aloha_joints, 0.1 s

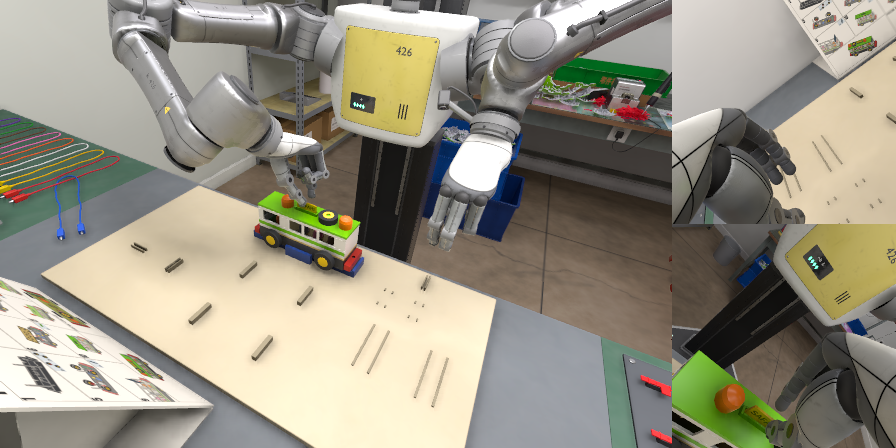R joints 92 43 -96 92 -34 77 52, 454 -6 149, -9 27 -96, -99 11 12, 3, tips 16 36 134, 17 65 136, 7 47 80, -11 43 71. L joints 134 81 -134 135 -114 48 -95, 473 257 185, 0 -1 -100, -100 0 0, 33, tips 14 -26 134, 26 -75 135, 7 -75 135, -11 -44 71. Torso joints 651. Base. Camera 943 293 505, -73 -35 -59, -47 88 6
[2.343, 1.418, -2.343, 2.353, -1.987, 0.837, -1.655, 0.32, 0.014, -0.026, 0.134, 0.026, -0.075, 0.135, 0.007, -0.075, 0.135, -0.011, -0.044, 0.071, 1.598, 0.743, -1.672, 1.612, -0.597, 1.341, 0.913, 0.03, 0.016, 0.036, 0.134, 0.017, 0.065, 0.136, 0.007, 0.047, 0.080, -0.011, 0.043, 0.071, 0.651, 0.000, 0.000, 0.000]

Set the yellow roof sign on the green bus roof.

[2.347, 1.420, -2.344, 2.352, -1.980, 0.837, -1.662, 0.32, 0.015, -0.025, 0.134, 0.026, -0.075, 0.135, 0.007, -0.076, 0.135, -0.011, -0.043, 0.071, 1.613, 0.746, -1.677, 1.616, -0.583, 1.343, 0.914, 0.03, 0.016, 0.037, 0.134, 0.017, 0.065, 0.136, 0.007, 0.047, 0.080, -0.011, 0.043, 0.071, 0.649, 0.000, 0.000, 0.000]
